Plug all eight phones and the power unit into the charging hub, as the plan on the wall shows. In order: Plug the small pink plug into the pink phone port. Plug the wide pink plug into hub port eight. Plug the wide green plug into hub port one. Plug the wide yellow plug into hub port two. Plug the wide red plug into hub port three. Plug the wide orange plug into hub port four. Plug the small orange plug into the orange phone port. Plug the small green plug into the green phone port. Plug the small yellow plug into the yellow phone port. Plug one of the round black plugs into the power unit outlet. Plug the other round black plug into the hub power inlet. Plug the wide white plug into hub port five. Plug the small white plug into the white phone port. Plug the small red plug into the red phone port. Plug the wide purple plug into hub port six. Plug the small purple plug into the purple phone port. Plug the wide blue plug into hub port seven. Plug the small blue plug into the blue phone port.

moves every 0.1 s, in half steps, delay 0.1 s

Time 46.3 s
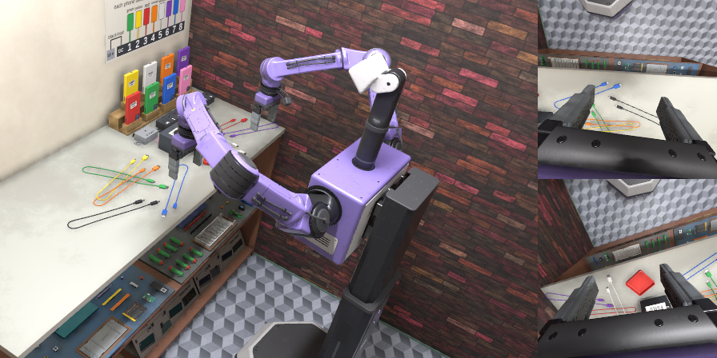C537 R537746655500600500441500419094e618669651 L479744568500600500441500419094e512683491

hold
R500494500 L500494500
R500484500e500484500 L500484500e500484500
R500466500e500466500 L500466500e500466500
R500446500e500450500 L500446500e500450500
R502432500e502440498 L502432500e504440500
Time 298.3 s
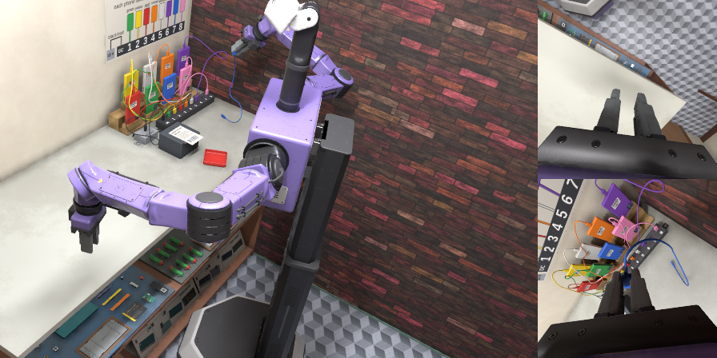C537 R502725751441574531579545542015e602712691 L428759493500600500482500402024e501686455

R478622548572468513500
R480620542566470516500
R481618536562472516500e502558474
R485610530554474517500e495532490
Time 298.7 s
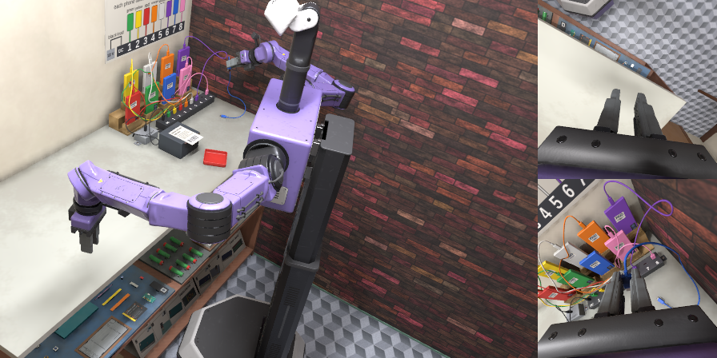C537 R499745760431557545568528568015e605720686 L428759493500600500483500402024e501686455

R486602525548476516500e490522501
R494588525540482514500e484540498
R496576526533488511500
R493578529529490511500
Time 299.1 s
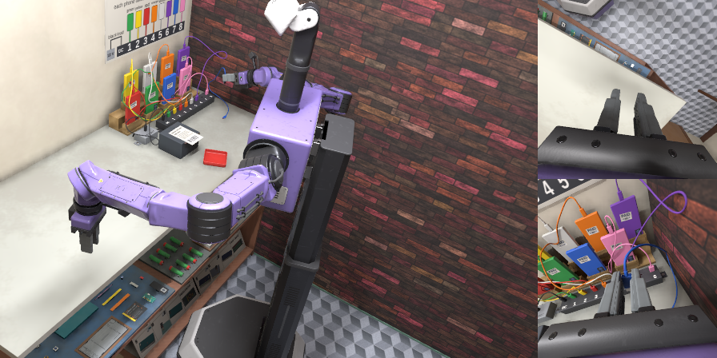C537 R497762764421538547555513582015e604726685 L428759493500600500483500402024e501686454

R483590530527490509500e424646457
R457604536525488510500e395634476
R432610545521490508500e378598510
R409592553e377556542
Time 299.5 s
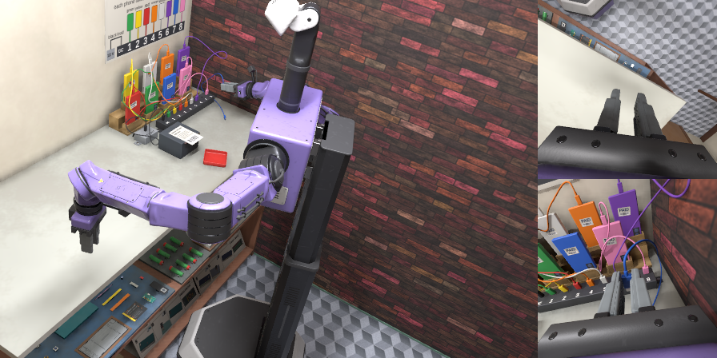C537 R495775769416526548551504586015e594746679 L429759493500600500482500402024e501686455

R397568558e385520563
R407538553e404496565
R426520545e423488554
R454506528
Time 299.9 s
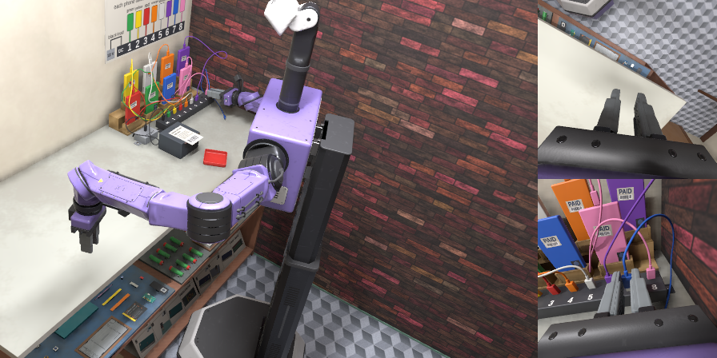C537 R480788777414521547548501588015e575754686 L428759493500600500483500402024e501686454

R477500516
hold
hold
hold
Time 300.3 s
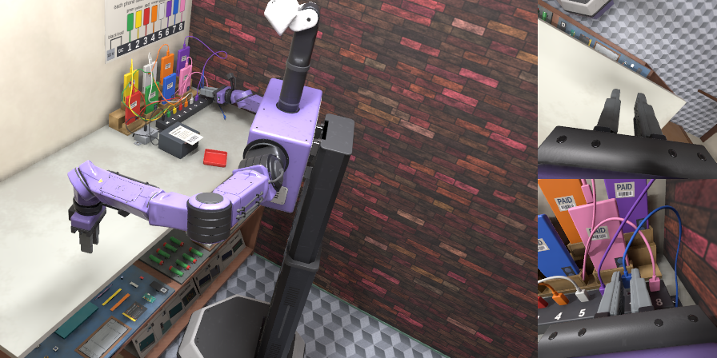C537 R475789781414522547548500588015e569752690 L428759493500600500483500402024e501686455

hold
R498504500
R498510500
R498514500500498502500
R498516500
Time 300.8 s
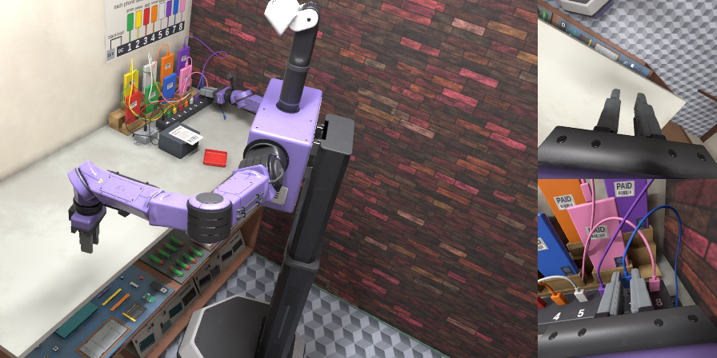C537 R474790781415522547548500588015e568753690 L428759493500600500483500402024e501686455

R500516500e490502501
R500518500500500500500e492500503
R500520500e492500503
R500524500
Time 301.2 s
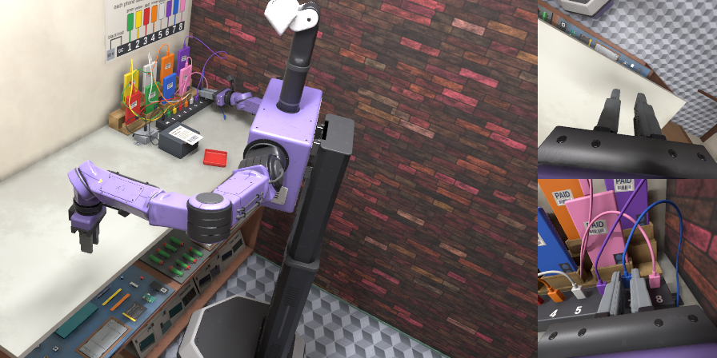C537 R474792781414521547548500588015e566754690 L429759493500600500483500402024e501686455

R500528500
R500530502
R500530502
R500526502
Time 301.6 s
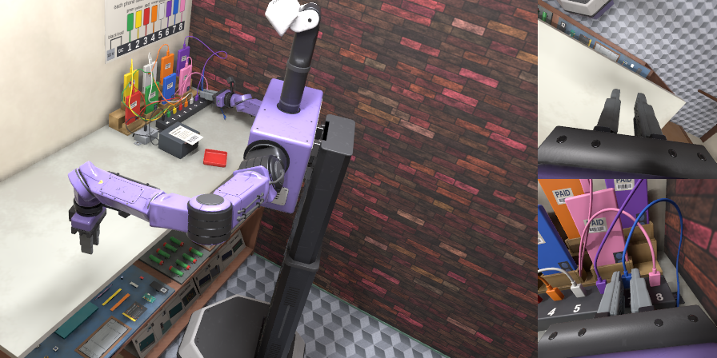C537 R474793781414519547548500588015e565754689 L429760492500600500482500402024e501686455

R500512502
R500504502
hold
hold
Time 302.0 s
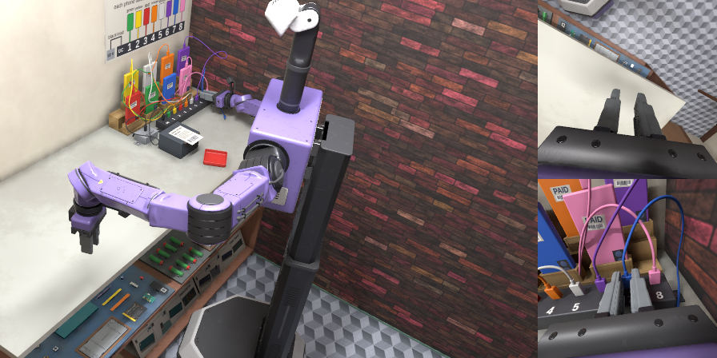C537 R474793781414520547548500588015e565754689 L429760493500600500483500402024e501686455

hold
hold
R500500500500500500500
hold
hold
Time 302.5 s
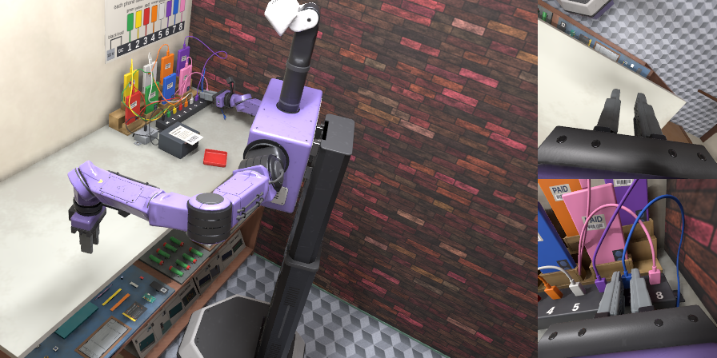C537 R474793781414521547548500588015e565754689 L429759493500600500483500402024e501686455

hold
R500502500500500500510
hold
hold
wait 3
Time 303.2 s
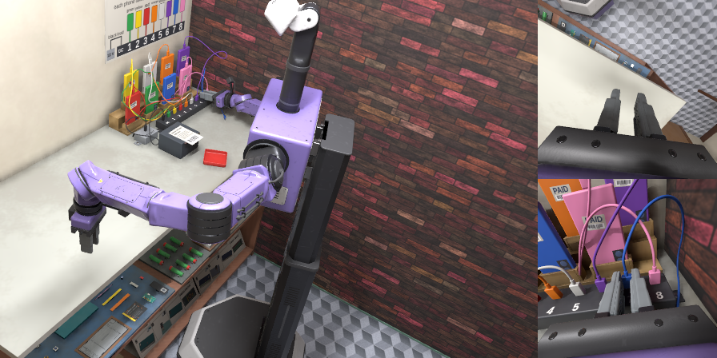C537 R474793781414520547548500588015e565754689 L428759493500600500483500402024e501686455

R500498500
R517492490500500498500
R538484478
R561474464489496491500
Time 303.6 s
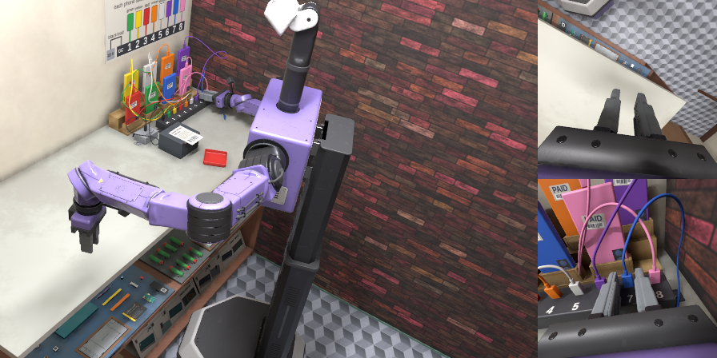C537 R475794781414521547548500588025e566754689 L428759493500600500483500402024e501686455

R572464451476492484496
R569456445466486475500
R557458442459484472500
R541464446457484468500
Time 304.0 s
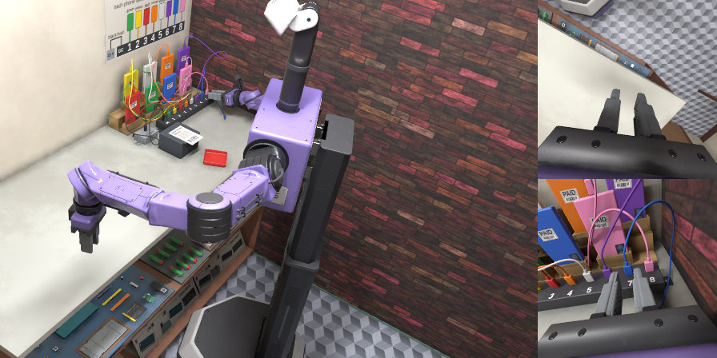C537 R485789775415531542546505589021e583744691 L429759493500600500482500402024e501686455

R532472451455486466500
R524474456454488464500
R522478460452490460500
R522478462449494455500
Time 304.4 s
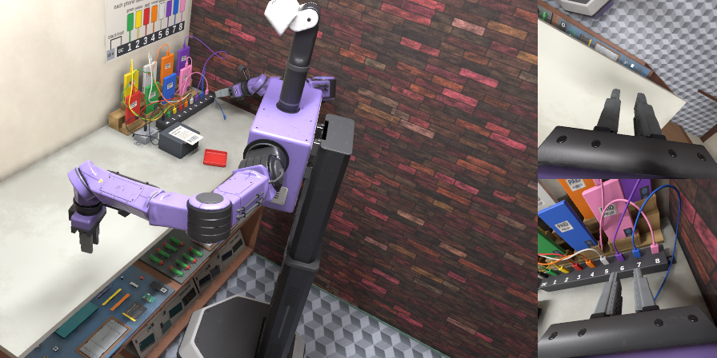C537 R492783768419553526541517590021e591719699 L428759493500600500483500402024e501686455

R522480462447498447500
R525482464442506439500
R525486466441514433500
R525492471443526429500
